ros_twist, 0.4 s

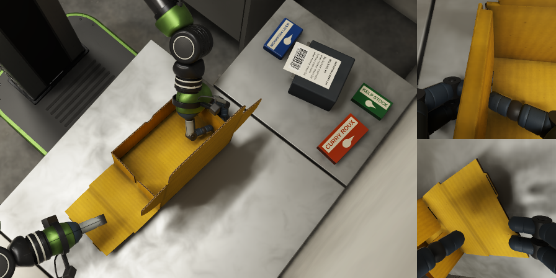R 500 -266 842, 5 47 -88, -46 -77 -44, 46, tips 0 -32 129, 12 31 131, -12 31 131. L 554 87 784, 57 1 -82, -1 -100 -2, 3, tips 0 8 125, 12 -12 129, -12 -12 126. Base. Camera 764 -189 2030, -16 19 -97, 76 65 1

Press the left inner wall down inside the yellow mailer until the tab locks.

right_twist: {linear: {x: 0.006, y: -0.011, z: -0.026}, angular: {x: -0.24, y: -0.15, z: 0.48}}
right_gripper: {position: 0.046}
right_thumb: {thumb_x: 0.000, thumb_y: 0.000, thumb_z: 0.000}
right_index: {index_x: 0.000, index_y: 0.000, index_z: 0.000}
right_middle: {middle_x: 0.000, middle_y: 0.000, middle_z: 0.000}
left_twist: {linear: {x: 0.000, y: 0.000, z: 0.000}, angular: {x: 0.00, y: 0.00, z: 0.00}}
left_gripper: {position: 0.000}
left_thumb: {thumb_x: 0.000, thumb_y: 0.000, thumb_z: 0.000}
left_index: {index_x: 0.000, index_y: 0.000, index_z: 0.000}
left_middle: {middle_x: 0.000, middle_y: 0.000, middle_z: 0.000}
cmd_vel: {linear: {x: 0.000, y: 0.000}, angular: {z: 0.000}}
